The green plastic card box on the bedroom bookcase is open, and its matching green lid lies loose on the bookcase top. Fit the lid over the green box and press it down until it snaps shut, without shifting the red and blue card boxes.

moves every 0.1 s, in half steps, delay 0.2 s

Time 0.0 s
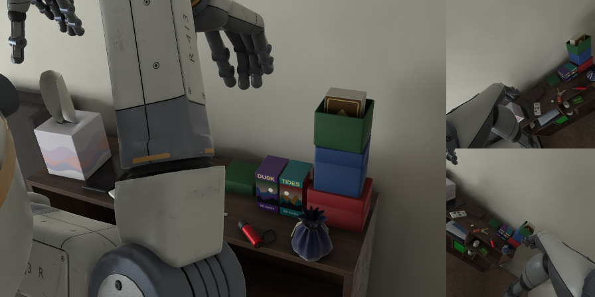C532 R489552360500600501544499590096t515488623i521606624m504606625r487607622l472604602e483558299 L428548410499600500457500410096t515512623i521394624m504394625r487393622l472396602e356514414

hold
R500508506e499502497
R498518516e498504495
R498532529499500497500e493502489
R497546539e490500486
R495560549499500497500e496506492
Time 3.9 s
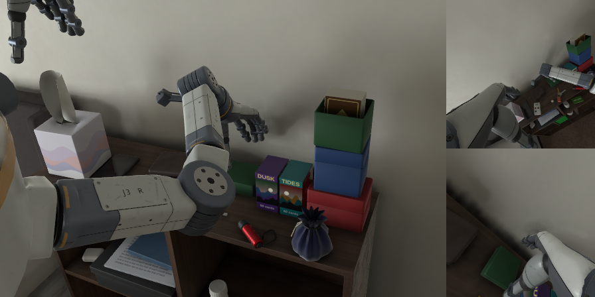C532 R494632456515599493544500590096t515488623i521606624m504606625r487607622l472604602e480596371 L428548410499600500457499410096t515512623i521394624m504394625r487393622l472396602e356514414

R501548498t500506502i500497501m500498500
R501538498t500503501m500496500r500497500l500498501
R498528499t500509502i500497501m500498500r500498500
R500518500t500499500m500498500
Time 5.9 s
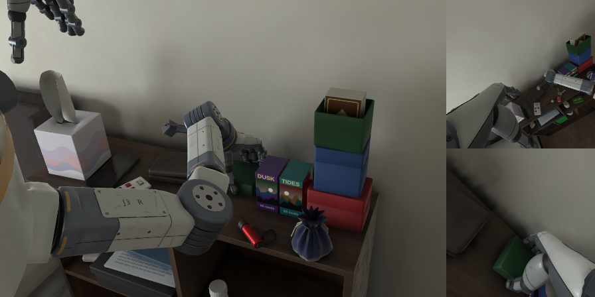C532 R495648455515599493544500590072t517505625i521591626m504591625r487591622l473589609e479601369 L428548410499600500457500410096t515512623i521394624m504394625r487393622l472396602e356514414

R500494500t499536495i500481500m500489499r500495500l500501500
R500482500t498534495i500482500
R500464500t498533496
R500448500t499532496i500483500m501490499
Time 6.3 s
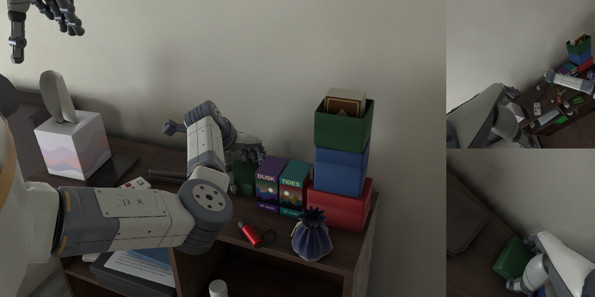C532 R495647455515599493544500590072t516504625i521591626m504591625r487591622l473589609e479601369 L428548410499600500457499410096t515512623i521394624m504394625r487393622l472396602e356514414

R500430500498500499500
R502412501r501495500
R507402498
R508400494
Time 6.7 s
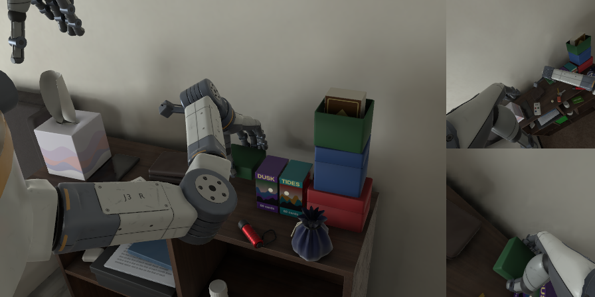C532 R495634455516598492544500590072t516504625i521591626m504592625r487591622l473589609e481597369 L429548410499600500457499410096t515512623i521394624m504394625r487393622l472396602e356514414

R514400490
R521400488500502500500e513448507
R524402487
R524404485
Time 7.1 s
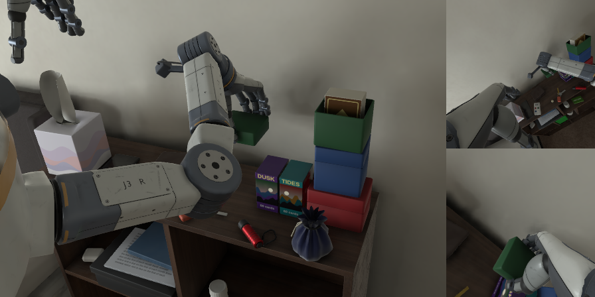C532 R497612453516598492544500590072t515504625i521591626m504592625r488592622l473589609e483589372 L428548410499600500457499410096t515512623i521394624m504394625r487393622l472396602e356514414

R528406482
R535408478
R547416474
R559430466500502500500
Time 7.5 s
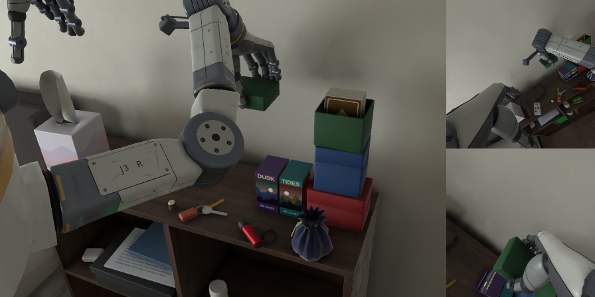C532 R503591450516598492545500589072t515504625i521591626m504592625r488592622l473589609e485577373 L428548410499600500457499410096t515512623i521394624m504394625r487393622l472396602e356514414

R570446457
R578466453
R585482452
R586496450
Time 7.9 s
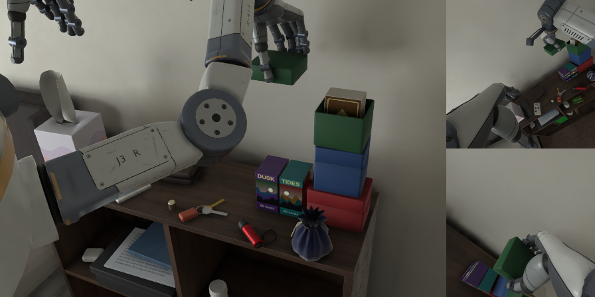C532 R519576440516598492546500589072t515504625i521591626m504592625r488592622l473589609e487567370 L428548410499600500457500410096t515512623i521394624m504394625r487393622l472396602e356514414

R581504452500502500500
R567506460
R550506471
R533504480
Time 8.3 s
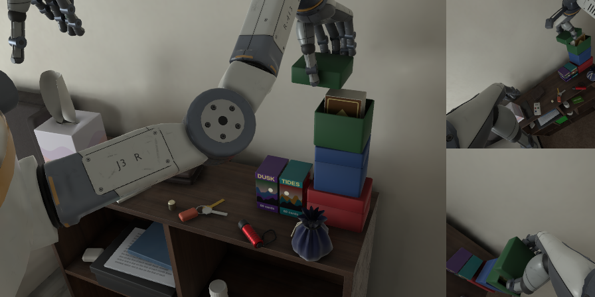C532 R535576431515599492546500589072t515504625i521591626m504592625r488592622l473589609e489565366 L429548409499600500457500410096t515512623i521394624m504394625r487393622l472396602e356514414

R519502488
R510500495
R504500499
R502500501
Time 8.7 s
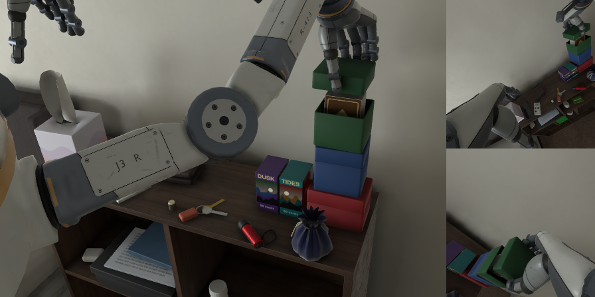C532 R541577426515598492547500588072t515504625i521591626m504592625r488592622l473589609e490564364 L428548410499600500457500410096t515512623i521394624m504394625r487393622l472396602e356514414

hold
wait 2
R501512498500498500500
R501524496498496499500
R501528496
